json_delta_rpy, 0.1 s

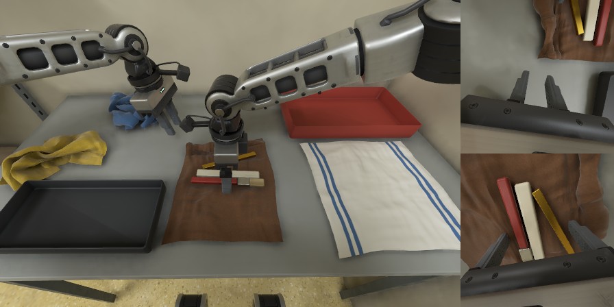R 417 8 16, 0 0 -100, 100 0 0, 105. L 521 152 71, 0 -21 -98, -97 25 -6, 30. Base. Head 0 49. Camera 118 0 417, 66 0 -75, 0 -100 0

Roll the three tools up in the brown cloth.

{"right": {"position": {"x": 1.0, "y": -0.2, "z": 0.0}, "grip": 0.92}}
